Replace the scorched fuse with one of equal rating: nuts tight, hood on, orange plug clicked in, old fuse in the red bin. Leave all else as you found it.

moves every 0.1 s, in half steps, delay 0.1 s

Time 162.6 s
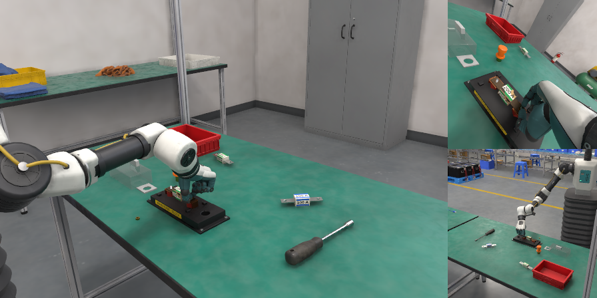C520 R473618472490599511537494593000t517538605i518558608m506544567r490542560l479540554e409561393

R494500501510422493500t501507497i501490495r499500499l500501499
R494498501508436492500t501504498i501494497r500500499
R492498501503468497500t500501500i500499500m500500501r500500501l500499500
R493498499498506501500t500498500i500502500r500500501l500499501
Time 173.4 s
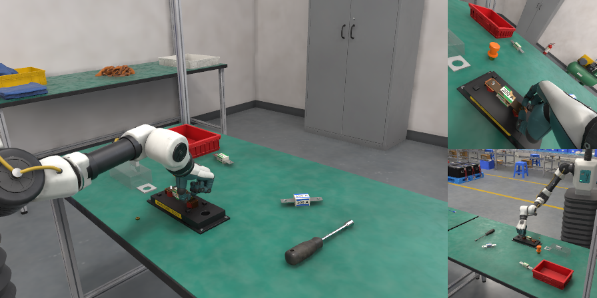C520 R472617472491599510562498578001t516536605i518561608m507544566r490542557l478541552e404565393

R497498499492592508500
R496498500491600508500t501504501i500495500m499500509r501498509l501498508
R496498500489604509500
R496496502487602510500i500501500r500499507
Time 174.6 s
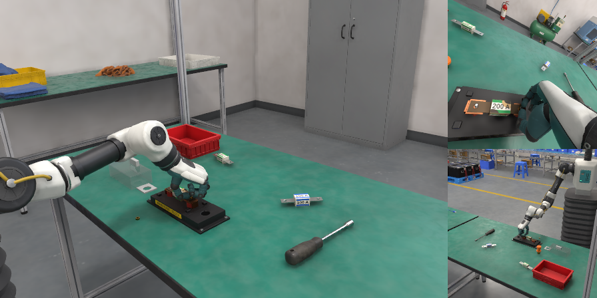C520 R472617472491599509591504541000t517538606i518558608m506544570r490540562l479539556e396569401

R497500503508418492500t502509495i502490494m500500497r500501498l500501498
R496500502508422492500
R494500502507424495500t502510495i502489494m500501498r500501498l500501498
R494500502507424495500
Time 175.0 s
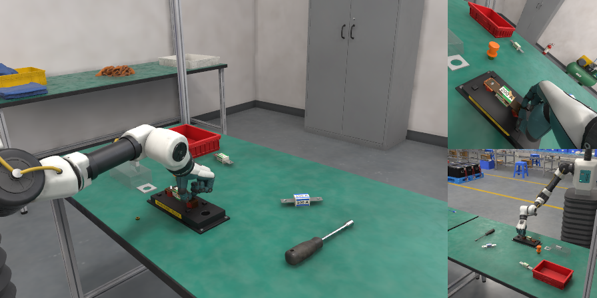C520 R473617472492599509550496586000t517538606i518558608m506544566r490541559l479541554e406563393

R494500502507422495500t503511495i503487493m500501498r500501498l500501498
R494502502506422493500
R492500501507438495500t501506497i501493496
R489500500504468498500t500500499i498499499m500500501r500499501l500500501
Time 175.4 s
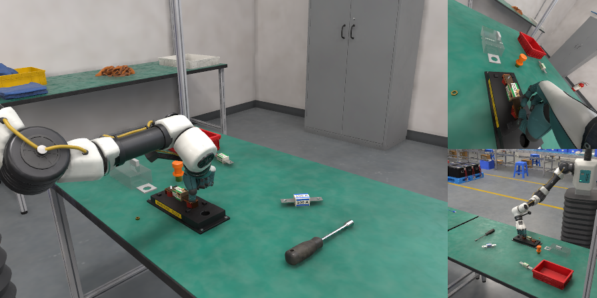C520 R473617473492599509495490599000t517538606i521558608m506545564r490542557l478542551e416556400

R490502498498506501500t500498500i498502500
R492502497493546505500t501498500i499503500
R494500496492570508500
R497498497494576507500t500499500
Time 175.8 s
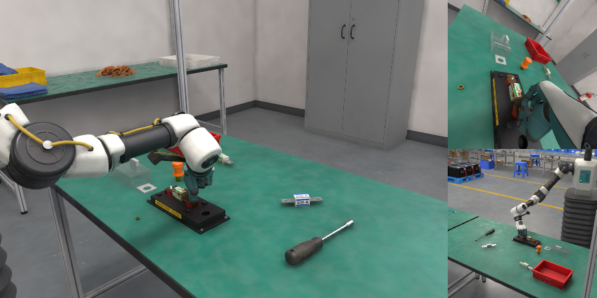C520 R472618473492599509497491600001t516537605i519560608m506545565r490541558l478542552e415557400

R497496499494578507500i499500500
R497496499494578507500
R497496499493578505500
R496498500492578506500
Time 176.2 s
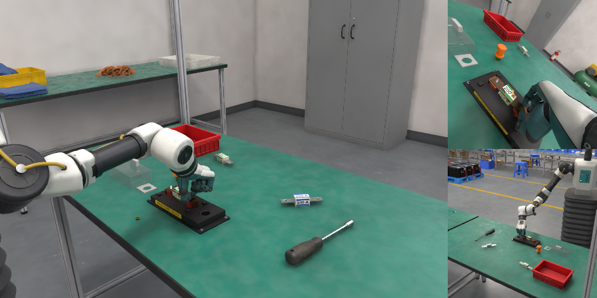C520 R472617472491599510552497585002t516536605i518561608m506545565r490541558l478542552e406563393

R496498500492582508500t500499500m500499502r500500502l501499502
R496498500491594508500
R497498499489602509500t501504501m500499509r500499508l501498507
R496498500489608509500t501504501
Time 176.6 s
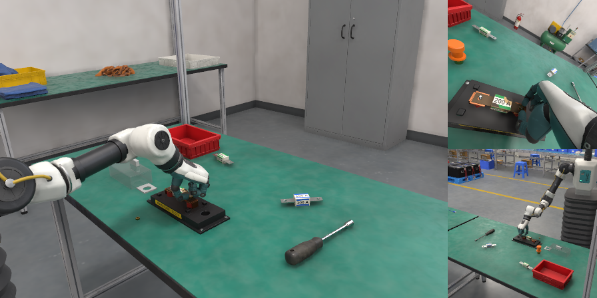C520 R472617472491599510592505538002t516535605i518561608m506544566r490541559l479541554e396570401

R496496502488602507500l500499504
R496496502491564504500t500497500i500499500
R498496501496522502500t501501498i501496498m500500499r500500499l500500499
R497498499m500500498r500500498l500500498
